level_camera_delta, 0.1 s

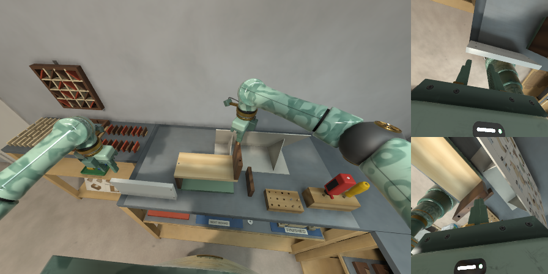R 140 437 416, 0 100 1, 57 -1 82, 0. L -373 497 312, 0 100 1, 100 0 -8, 36. Base. Head 5 46. Camera 735, 0 72 70, 100 0 0

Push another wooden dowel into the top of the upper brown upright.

R500511499500500500501 L500500500
